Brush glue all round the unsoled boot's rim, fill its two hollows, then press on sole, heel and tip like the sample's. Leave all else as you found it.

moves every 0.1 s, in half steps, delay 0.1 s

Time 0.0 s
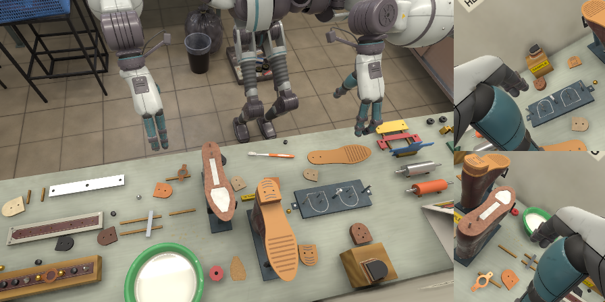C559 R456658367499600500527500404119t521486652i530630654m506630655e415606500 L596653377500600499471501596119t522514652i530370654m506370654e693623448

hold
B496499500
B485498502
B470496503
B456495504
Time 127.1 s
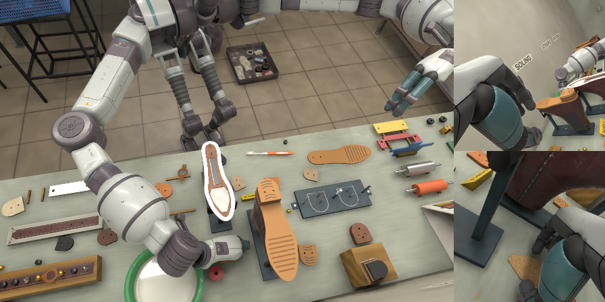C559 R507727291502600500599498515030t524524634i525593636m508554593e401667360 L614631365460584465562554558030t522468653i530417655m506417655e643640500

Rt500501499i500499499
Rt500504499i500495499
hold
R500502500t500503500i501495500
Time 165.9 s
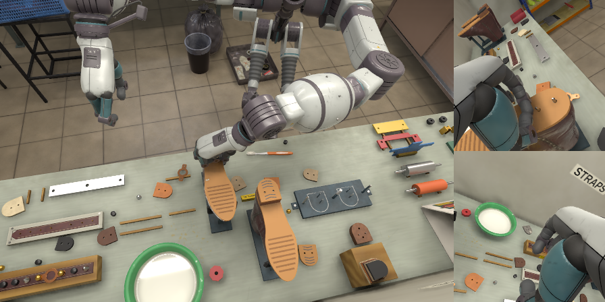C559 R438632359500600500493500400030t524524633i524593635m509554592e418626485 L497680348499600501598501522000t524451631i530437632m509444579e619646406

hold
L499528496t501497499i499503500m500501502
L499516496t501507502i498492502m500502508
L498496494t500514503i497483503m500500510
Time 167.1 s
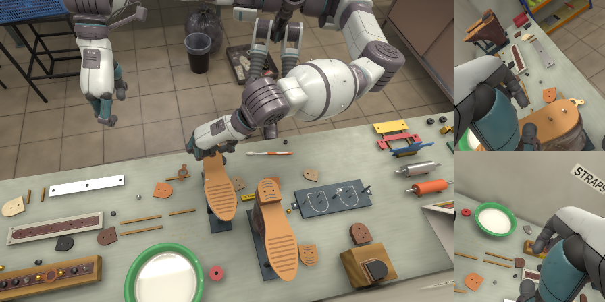C559 R437633358500600500493500400030t524524633i524593635m509554592e418626485 L497667347501600500598499521016t524468633i525416635m509446593e615638407

L500500500
hold
Lt500502503i499497505m500500503
Lt501512513i499484515m499496521
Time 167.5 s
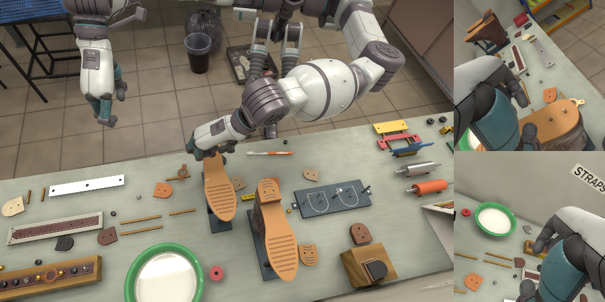C559 R437633358500600500493500400030t524524633i524593635m509554592e418626485 L496667347501600500598499521016t524468633i525416635m509446593e615638407

Lt501529519i501467518m497473548
Lt501538515i504464512m497447553
Lt498531505i506473502m499437537
Lt497517499m500452513
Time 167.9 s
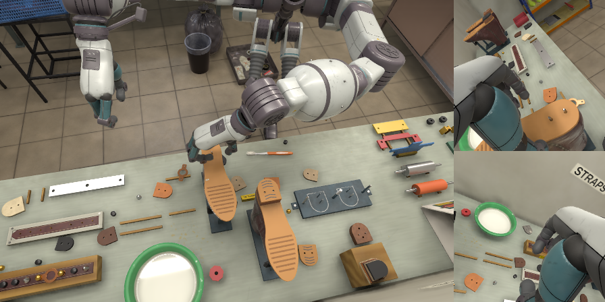C559 R437633358500600500493500400030t524524633i524593635m509554592e418626485 L496667347501600500598499521074t525496653i526382655m506420642e615638407

Lt497507498m500475501
Lm500489499
hold
hold
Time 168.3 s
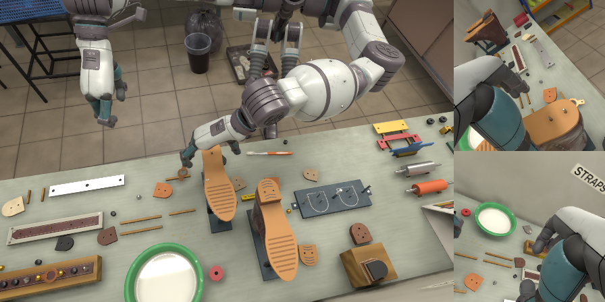C559 R437633358500600500493500400030t524524633i524593635m509554592e418626485 L496667347501600500598499521119t522513652i530375655m506372655e615638407

hold
hold
hold
hold
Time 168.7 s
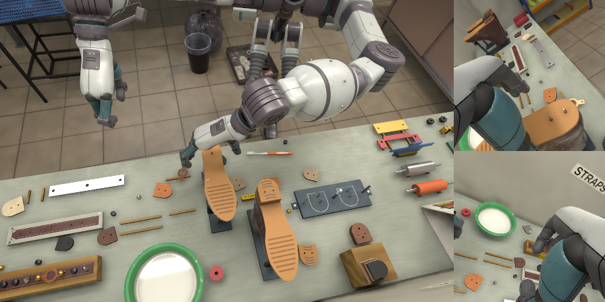C559 R437633358500600500493500400030t524524633i524593635m509554592e418626485 L496667347501600500598499521119t521514652i530375655m506370655e615638407

hold
hold
hold
hold
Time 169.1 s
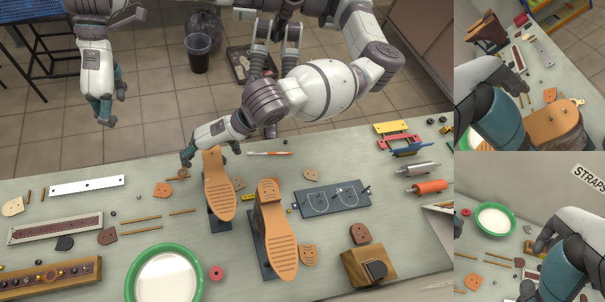C559 R437633358500600500493500400030t524524633i524593635m509554592e418626485 L496667347501600500598499521119t521514652i530375655m506370655e615638407

L512496498499500498500t500491502i500501500m500503500
L527490495t500488502i500504500m500507500
L549482490t500486501i500506499m500510500
L568476484t500488500i500504498m500511500
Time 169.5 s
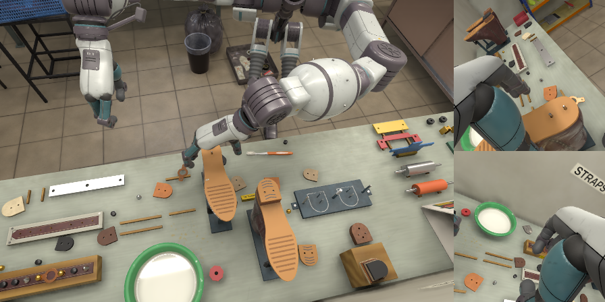C559 R437633358500600500493500400030t524524633i524593635m509554592e418626485 L499666346501600499598499521109t522506653i530380656m506373655e617637407

L587472479497500500500t500490500m500510500e568488500
L597472478t500491500i500504499m500510500e579488503
L605472479497500500500t500495500i500507500m500511500e579488503
L607476477497500500500t500497500i500509500m500511500
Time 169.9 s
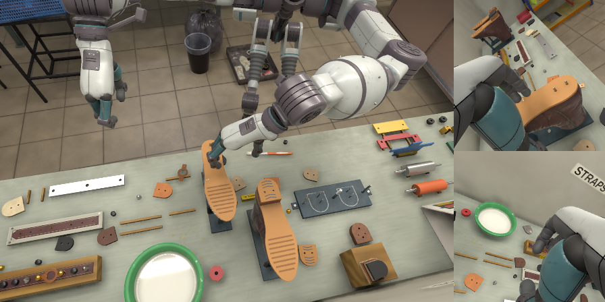C559 R437633358500600500493500400030t524524633i524593635m509554592e418626485 L516660342501600497598500521086t522492654i530385655m506387655e631636407

L607478477497500500500t500498500i500505500m500505500
L607486477499500498500t500498500i500505500m500504500e572502510
L607492477497500497500t500497500i500505500e573498514
L607498477497498497500t499500500i500501500m500501500e570506514
